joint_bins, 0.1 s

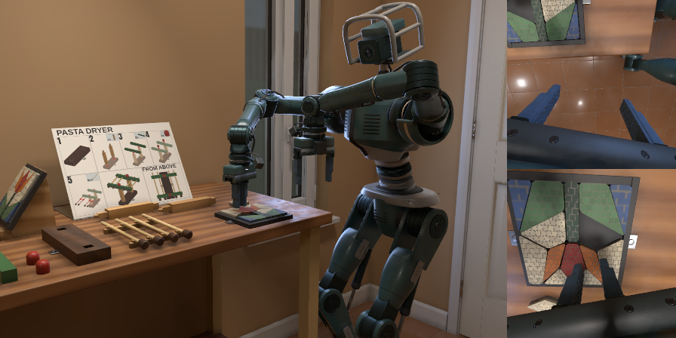R joints 97 4 -116 58 -70 72 113, 567 -27 44, 2 1 -100, 90 44 2, 25. L joints 116 37 -115 112 -73 76 -26, 410 136 133, -1 1 -100, -100 9 1, 90. Torso joints 392. Base. Camera 1240 1273 405, -48 -86 -17, -87 49 0

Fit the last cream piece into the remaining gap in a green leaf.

133 137 127 142 127 127 135 151 128 128 128 128 128 128 128 210 128 128 128 128
